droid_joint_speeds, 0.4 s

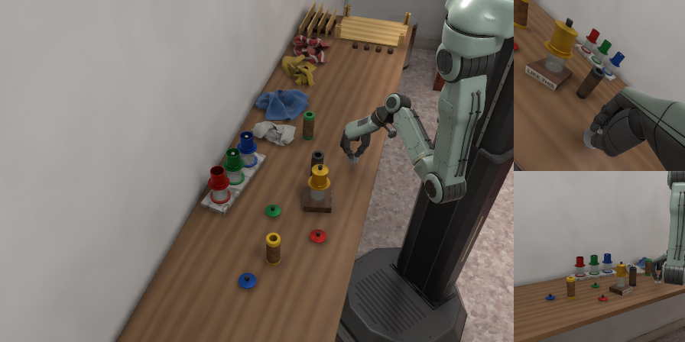R joints 105 -18 126 33 -90 -59, 118 -306 922, 0 0 -100, 75 -66 0, 4, tips 19 45 148, 31 67 151, 8 69 150, -13 49 73. Torso joints 765. Base. Camera 1110 680 2180, -35 -62 -70, -85 52 -3

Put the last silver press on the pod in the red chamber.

[-0.51, 0.22, 0.44, -0.16, -0.33, 0.73, 1.00, 0.000, 0.000, 0.000, 0.000, 0.000, 0.000, -0.001, -0.003, 0.000, 0.000, 0.001, -0.002, 0.000, 0.000, 0.000, 0.000]
